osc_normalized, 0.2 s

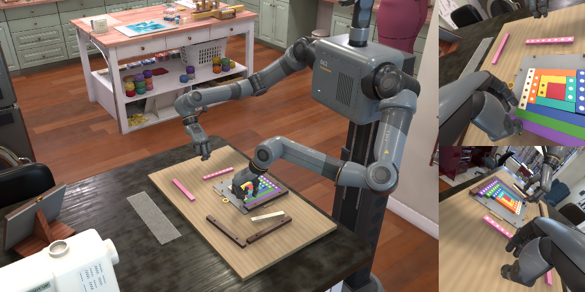R 521 -299 74, 0 4 -100, -1 100 4, 23, tips 16 27 124, 25 67 124, 6 67 124, -13 40 67. L 494 13 71, -20 5 -98, -76 62 19, 24, tips 16 -26 123, 25 -67 125, 6 -67 125, -13 -40 66. Base. Camera 1130 1016 997, -40 -76 -52, -88 48 -2

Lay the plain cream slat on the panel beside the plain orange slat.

[0.000, 0.000, 0.000, 0.000, 0.000, 0.000, 0.52, 0.000, 0.000, 0.000, 0.000, 0.000, 0.000, 0.000, 0.000, 0.000, 0.000, 0.000, 0.000, -0.015, 0.079, -0.002, -0.038, -0.039, -0.220, 0.50, 0.000, 0.000, 0.000, 0.000, 0.000, 0.000, 0.000, 0.000, 0.000, 0.000, 0.000, 0.000, 0.000, 0.000, 0.000]
